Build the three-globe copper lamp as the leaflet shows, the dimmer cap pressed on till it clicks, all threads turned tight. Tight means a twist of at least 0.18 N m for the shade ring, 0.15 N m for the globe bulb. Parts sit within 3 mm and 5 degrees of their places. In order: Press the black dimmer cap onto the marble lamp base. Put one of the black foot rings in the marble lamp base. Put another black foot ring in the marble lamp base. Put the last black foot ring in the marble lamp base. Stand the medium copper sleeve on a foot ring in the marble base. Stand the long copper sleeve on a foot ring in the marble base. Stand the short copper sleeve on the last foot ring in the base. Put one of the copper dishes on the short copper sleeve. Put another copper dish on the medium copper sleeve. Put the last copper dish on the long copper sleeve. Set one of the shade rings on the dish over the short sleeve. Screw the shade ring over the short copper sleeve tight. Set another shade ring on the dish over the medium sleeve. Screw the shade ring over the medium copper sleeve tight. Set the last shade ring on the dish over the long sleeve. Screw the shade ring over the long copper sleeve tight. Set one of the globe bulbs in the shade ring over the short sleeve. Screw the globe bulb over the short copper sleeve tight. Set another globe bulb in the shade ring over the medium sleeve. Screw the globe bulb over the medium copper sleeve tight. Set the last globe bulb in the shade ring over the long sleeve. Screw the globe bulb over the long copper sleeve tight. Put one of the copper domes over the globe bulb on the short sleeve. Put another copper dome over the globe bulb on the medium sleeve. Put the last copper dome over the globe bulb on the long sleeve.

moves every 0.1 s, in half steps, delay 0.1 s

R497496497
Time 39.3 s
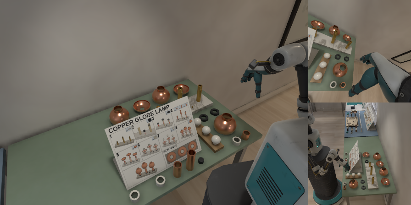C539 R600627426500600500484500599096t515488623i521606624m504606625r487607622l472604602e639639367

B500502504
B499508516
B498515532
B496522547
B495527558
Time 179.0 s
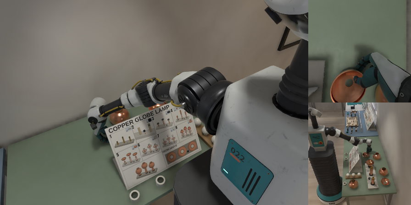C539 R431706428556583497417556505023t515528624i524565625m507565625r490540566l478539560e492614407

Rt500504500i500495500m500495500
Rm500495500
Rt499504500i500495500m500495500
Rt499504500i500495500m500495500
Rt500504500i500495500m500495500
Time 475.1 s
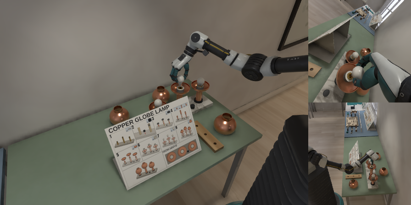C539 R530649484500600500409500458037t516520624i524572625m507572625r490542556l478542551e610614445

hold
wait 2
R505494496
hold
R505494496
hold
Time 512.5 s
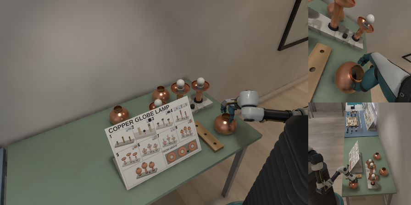C539 R592689447500600500485500599062t515508624i524586626m507585625r490541566l479539560e672649400

Rt500504500i500496500m500495500
Rt500504500i500496500m500495500
R498500499t500499500i500495500m500495500
Ri500495500m500495500
Ri500495500m499500500
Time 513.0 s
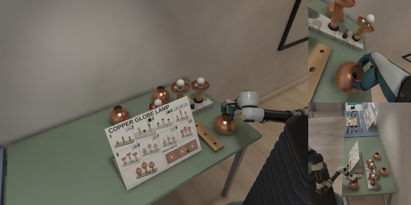C539 R592689447500600501485499599052t515513624i524580626m507579625r490541566l479539560e673648399

Ri500494500m500501500
Rt500502500i500499500m500499500
Rt500509499i499496499m500495499r500500499l500500499
R498490496t501516498i499494498m500492498r500500497l501500497
R498480496t501518498i499491499m500491498
R493470500500498500500i499491499r500500497l501501497
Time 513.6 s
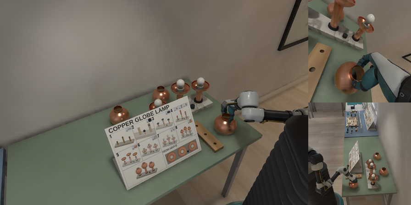C539 R592689447500600501485499599048t515513624i524576625m506576625r490541565l479539558e673649399

R484466501500496500500t501518498i499490499m500491498r500500497l501500497
R468454504500488500500l500500498
R445440507500480500500r500500497l500500498
R425420512500470500500
R411402516500464500500r500501497l500501498
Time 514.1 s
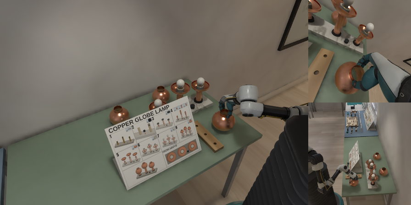C539 R586680448500600500478500597047t515513624i524576626m506576625r490541560l479539554e668649403

R409390520500460500500
R411380524500458500500
R418376524500456500500r499501498l500501499
R424372526500458500500
R424374526500460500500
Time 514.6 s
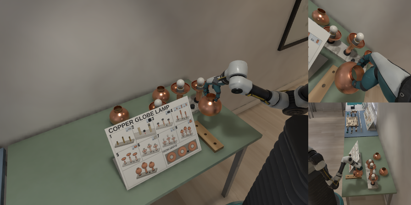C539 R565654453500600500447500585047t515513624i524576626m506576625r490542557l479540552e648645421

R420376528500460500500
R408386527502464501500
R397400526502468501500
R383428521499476502500
R371452520500482503500
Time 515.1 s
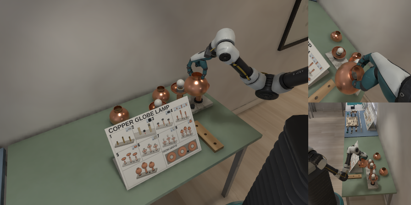C539 R544627461501600500423500564047t515513624i524576626m506576625r490542556l478541551e620633433

R364482517502490501500
R360508511
R368534507
R382558505
R410574504
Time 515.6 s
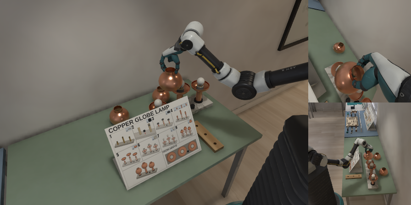C539 R511624465501600499417501556047t515513624i524576626m506576625r490542556l478541551e589620420

R440586501503504502500
R470578498
R490558497
R500534497
hold
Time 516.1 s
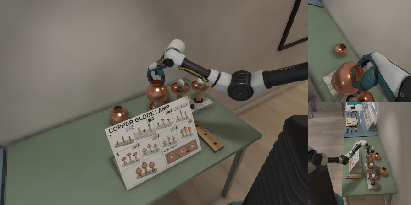C539 R497643466501600500418501557047t515513624i524576626m506576625r490542556l478541551e584617414

Rt503518497r500501499l500501499
hold
hold
hold
hold
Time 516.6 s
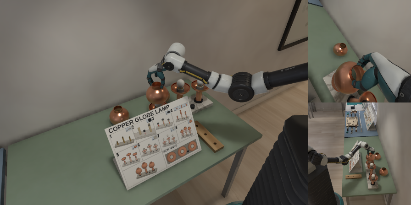C539 R497645466500600501418500558047t516513624i524576626m506575625r490543556l478542551e584618414

R505494496
Rt500518497
R505494496
hold
R504494498
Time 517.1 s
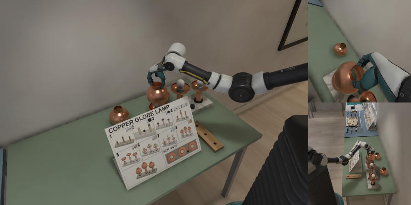C539 R497645466500600501418500558047t515513624i524576626m506575625r490543556l478542551e585618414

hold
R502498497
R504508498
R504526498502500501500
R504546498
R502558497
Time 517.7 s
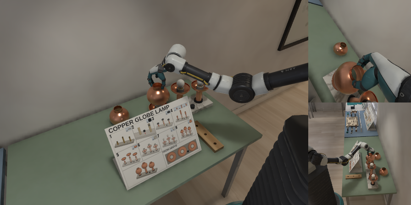C539 R498647466500600501418499558047t515513624i524576626m506575625r490543556l478542551e586619414

R502550497
R502536497
R502522497
R502516497
R501510498
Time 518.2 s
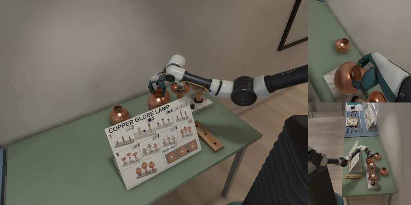C539 R498660466500600501418499558047t515513624i524576626m506575625r490543556l478542551e588622413

R502508497
hold
hold
hold
Rt501512499i499494499m500494499
Rt500503500i500498500m500499500
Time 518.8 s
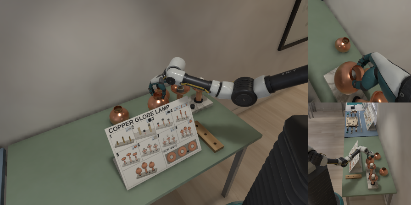C539 R498662466500600501418499558048t515513624i524576626m506576626r490543556l478542551e588623413

Rt500498500i500502500m500501500
Rt500497500i500504500m500504500
Rt500494500i500508500m500508500r500500501l500500501
Rt500494500i500508500m500509500r500498504l500498504
Rt500498500i500505500m500505500r500497505l501497504
Rt500501500r500498506l501499503
Rl501498503
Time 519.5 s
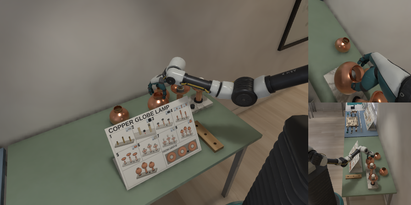C539 R498662466500600501418499558064t515506624i524585626m507585626r490541559l478540554e588623413

Rl501499503
R502492497r500500502l501499503
R502482497r500500502
R502472497t500496500i499504500m500504500r500500502
R506466499r500500502l500500501
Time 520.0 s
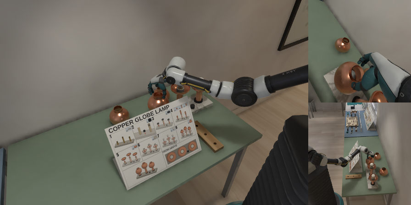C539 R498661466500600501418499558062t515508624i524585626m507585626r490540564l479538558e588623413

R512466504t500497500
R529468514500504500500l500501501
R549470524
R566466531500506500500
R567464534
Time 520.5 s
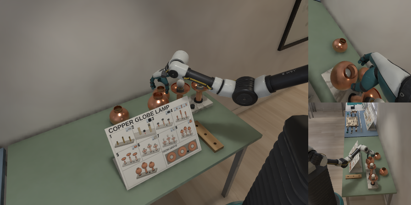C539 R503654469500600501419499559070t515504624i523589626m507589626r490540566l479539559e591624416

R553470526497504500500
R533480516
hold
hold
R501496496
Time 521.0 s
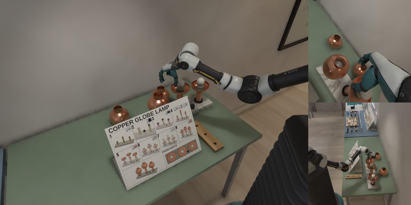C539 R514649475499600500421499561070t515504624i523589626m507589626r490540566l479539559e599627422

hold
hold
B503502503
B511505510
B521510519
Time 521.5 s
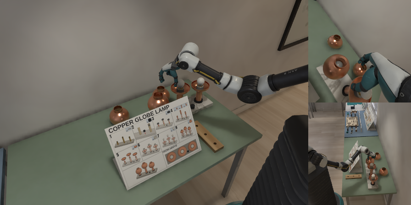C539 R513648474499600500421499561070t515504624i523589626m507589626r490540566l479539559e598627422

R491498496501500498500 B529514528
B536518534
B540520537
B542521539
B540520538
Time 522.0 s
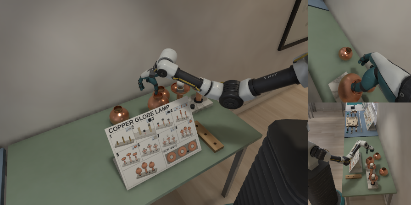C539 R483648456500600500415500552070t515504624i523589626m507589626r490540566l479539559e572627412

B536518535
R508494500 B530515529
B521510521
B511505511
B506502506
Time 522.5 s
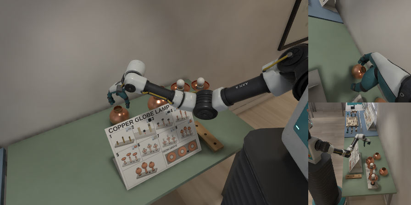C539 R451649432500600501409500542070t515504624i523589626m507589626r490540566l479539559e546628400

B509502508
B517504514
B526506522
B534507529
B539509534
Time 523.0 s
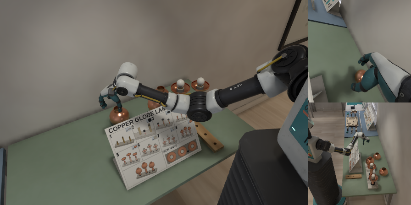C539 R441648424499600500408499538070t515504624i523589626m507589626r490540566l479539559e535627395

B543510537
B543510537
B539509534
B535508531
B529507525
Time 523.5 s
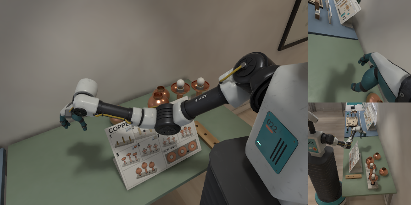C539 R406649395500600500403500526070t515504624i523589626m507589626r490540566l479539559e506627380

B521505518
B511503510
hold
hold
hold
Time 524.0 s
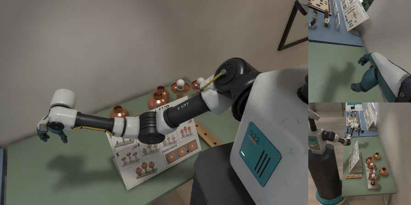C539 R394649381500600501402500520070t515504624i523589626m507589626r490540566l479539559e494628372

hold
hold
hold
hold
hold
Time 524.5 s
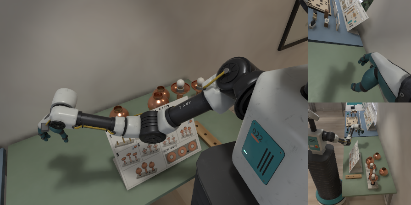C539 R394649381500600500402500520070t515504624i523589626m507589626r490540566l479539559e493627371

hold
hold
hold
R506500508
R513504520
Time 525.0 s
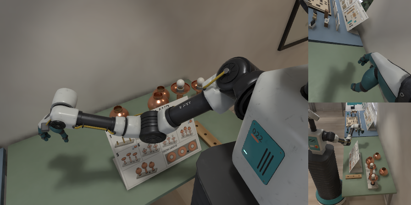C539 R394648382500600500402500520070t515504624i523589626m507589626r490540566l479539559e494627372

R526512545500502500500
R538518568500504500500
R550526591500506500500
R558532605500506500500
R561536612500506500500
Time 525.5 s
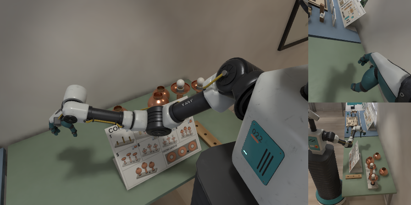C539 R401653394500600501403500523070t515504624i523589626m507589626r490540566l479539559e501630384

R560538615500506500500
R560538615500506500500
R560538613500506500500
R560538613500506500500
R558540614500506500500
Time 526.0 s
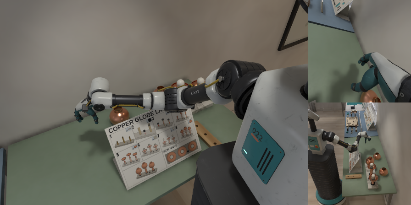C539 R415663423500600501404500527070t515504624i523589626m507589626r490540566l479539559e519626410

R556540615500506500500
R556540615500506500500
R554538616500506500500
R553538614500506500500
R549534603500506500500
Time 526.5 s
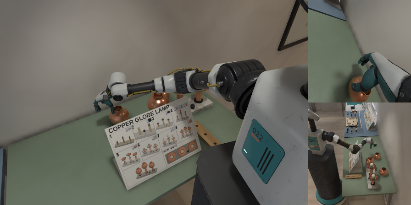C539 R428674452500600500405500532070t515504624i523589626m507589626r490540566l479539560e530614425

R543530586500506500500
R532520560
R519514535
R509512513
R504516503
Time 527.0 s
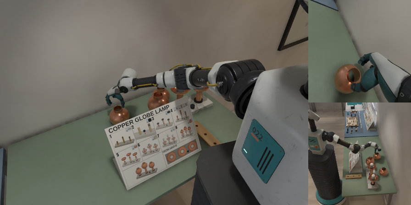C539 R437681471500600499406500535070t515504624i523589626m507589626r490540566l479539560e529611426

R503510496
hold
hold
hold
hold
hold
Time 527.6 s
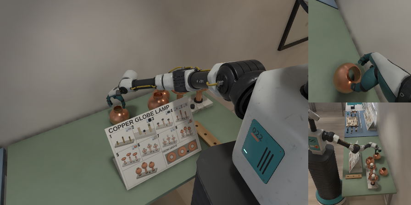C539 R437684472500600500406500535070t515504624i523589626m507589626r490540566l479539560e528613424

R501496493
hold
hold
R503494496
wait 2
R503506496
R503516496503500501500
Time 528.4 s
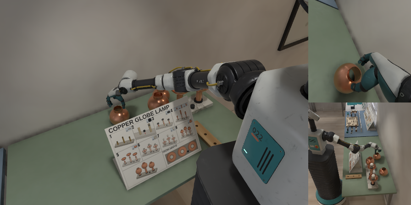C539 R437684472500600500406500535070t515504624i523589626m507589626r490540566l479539559e528613424

R502522495
R501520497t500505500i500497500m500495500
R502514495
Rt500505500i500497500m500495500
R503498496t500504500i500497500m500495500
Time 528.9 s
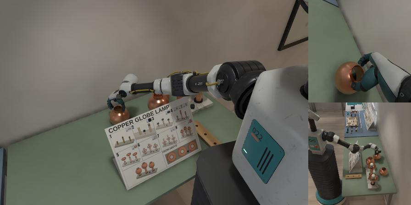C539 R437689472500600501406500535062t515508624i523587626m507585626r490540566l479539559e525617421

Rt500504500i500497500m500495500
R503496496t500504500i500497500m500495500
Rt500499500i501496500m500494500
Rt500499500m500494500
Ri500496500m500494500
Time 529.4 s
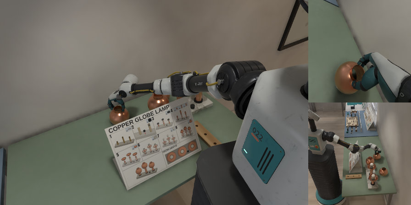C539 R437689472500600501406500535053t515511624i524582626m506577626r490540566l479539560e525617421

Ri500495500m500500499
Ri500494500
Ri500494499
R503490496i500494500
R503478496t500505500i500497500m500498500
R501470493t501512499i499495499m500495499r500501498l500500498
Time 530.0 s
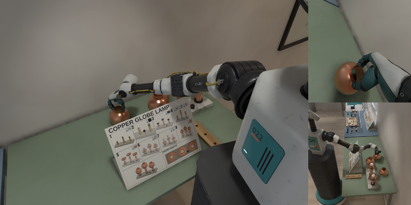C539 R437689472500600501406500535051t515509624i524575626m506577625r490540566l479539560e525617421

R497466486500496500500t501519498i499493498m500492498r500500497
R490462469500490500500t502518498i499491498r500500497l501500497
R482458448500482500500t501513498i499492499m500493499r500500497
R475444427500474500500t500509498i499492499m500493499r500500497l501501498
R470430408500468500500t499498502i501500501m500499502r500500503l500500503
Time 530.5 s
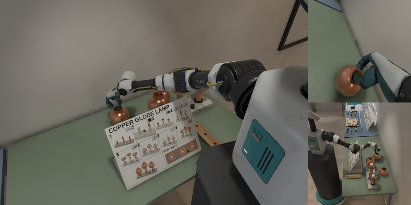C539 R435682467500600501404499529023t516529622i523565624m506568623r490540563l479539556e529613425

R467418395500464500500t499497503i501501502m500499503
R466414389499462498500t499498502i501500502m500499502
R470412387499462498500t500503500i500497500m500496500
R473412388499464498500t500506500i500494500m500494500
R477410388498464501500i500494500m500495500
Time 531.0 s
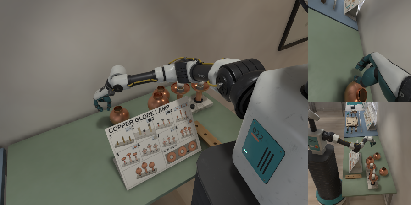C539 R427664443500600501400500500018t515529624i524562626m506563625r490540566l479539559e530604430

R480410389498466501500t500504500i500495500m500495500
R484408388498466501500t500504500i500494500m500494500
R487408389499468498500t500504500i500494500m500495500
R492408389499470498500t500504500i500495500m500494500
R494408390499470498500t500505500
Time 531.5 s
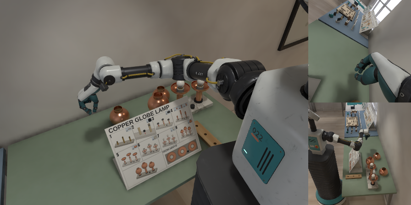C539 R422643416500600501404500472002t515536624i524554626m507555626r490540566l479539559e525602429

R499408390500472500500t500505500
R505408393500472500500t500502499i500498499m500498499
R508412399500476500500t500508497i499495498m499496498r500500499l500500499
R511422413499480498500t501514495i498493497m499493496r500500497l500500497
R510440434499486498500t500507498i499497499m500497499l501500497
